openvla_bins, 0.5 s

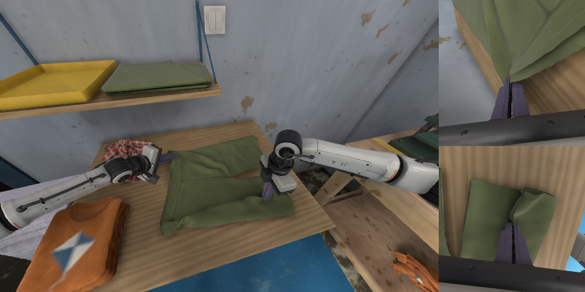R 177 187 549, 1 74 67, 24 65 -72, 2. L -211 50 680, 36 -8 93, -33 92 21, 3. Base. Head -6 43. Camera 1374, 0 -73 -68

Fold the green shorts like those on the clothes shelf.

131 124 107 117 129 127 5 128 128 128 128 128 128 10 128 128 128 128 128
